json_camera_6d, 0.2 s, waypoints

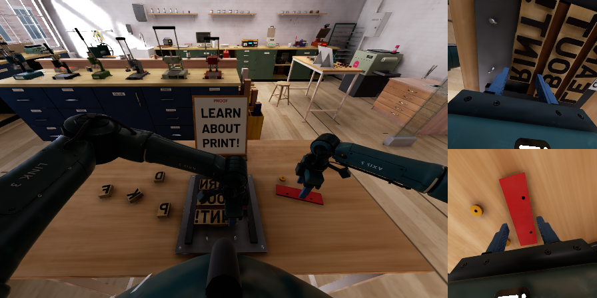R 299 150 574, 0 77 64, -26 62 -74, 59. L 26 215 496, 0 77 64, -1 -64 77, 55. Base. Head 0 40. Camera 530, 0 -77 -64
{"right": {"position": [0.299, 0.150, 0.574], "rotation": [0.965, 0.168, -0.202, -0.262, 0.619, -0.740], "gripper": 0.059}, "left": {"position": [0.026, 0.215, 0.496], "rotation": [-1.000, 0.006, -0.008, -0.010, -0.643, 0.765], "gripper": 0.055}, "base": [0.000, 0.000, 0.000], "head": [0.000, 0.700]}

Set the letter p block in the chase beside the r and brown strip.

{"right": {"position": [0.299, 0.150, 0.574], "rotation": [0.965, 0.168, -0.202, -0.262, 0.619, -0.740], "gripper": 0.059}, "left": {"position": [0.005, 0.205, 0.491], "rotation": [-1.000, 0.009, -0.012, -0.015, -0.644, 0.765], "gripper": 0.055}, "base": [0.000, 0.000, 0.000], "head": [0.000, 0.700]}
